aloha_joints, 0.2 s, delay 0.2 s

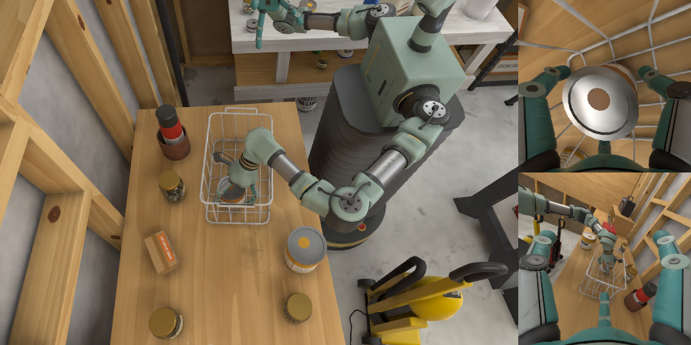R joints 64 34 -15 108 -90 88 -127, 451 -87 377, 2 99 -12, 99 -3 -12, 142, tips 0 -82 147, 71 41 147, -71 41 147. L joints 87 45 -88 99 -149 104 -63, 598 283 46, 37 17 -91, 10 -98 -15, 108, tips 0 61 146, 53 -31 147, -54 -31 147. Torso joints 364. Camera 585 720 951, -8 -49 -87, -99 10 3
[1.516, 0.777, -1.533, 1.734, -2.598, 1.817, -1.101, 0.76, 0.000, 0.061, 0.146, 0.053, -0.031, 0.147, -0.054, -0.031, 0.147, 1.118, 0.586, -0.267, 1.878, -1.564, 1.544, -2.217, 1.00, 0.000, -0.082, 0.147, 0.071, 0.041, 0.147, -0.071, 0.041, 0.147, 0.364]

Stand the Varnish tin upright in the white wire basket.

[1.573, 0.778, -1.531, 1.742, -2.580, 1.860, -1.114, 0.76, 0.000, 0.062, 0.146, 0.054, -0.031, 0.147, -0.054, -0.031, 0.147, 1.118, 0.586, -0.267, 1.878, -1.564, 1.544, -2.216, 1.00, 0.000, -0.082, 0.147, 0.071, 0.041, 0.147, -0.071, 0.041, 0.147, 0.364]
